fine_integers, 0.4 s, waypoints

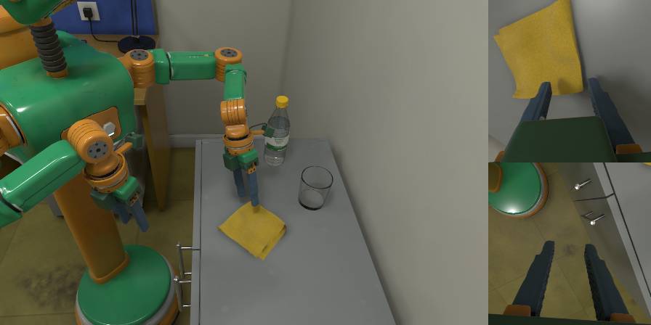R 329 -56 142, 3 14 -99, 97 24 7, 36. L 407 212 52, 30 -7 -95, -93 19 -31, 44. Camera 761 -264 738, -45 57 -69, 76 65 5
32866,-5570,14218,-18925,-24273,-1969,3620,40651,21241,5214,-18507,22669,-3599,4423

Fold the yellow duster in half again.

32782,-5624,14219,-18844,-24256,-2031,3620,41715,21283,5113,-20226,22118,-2345,4366
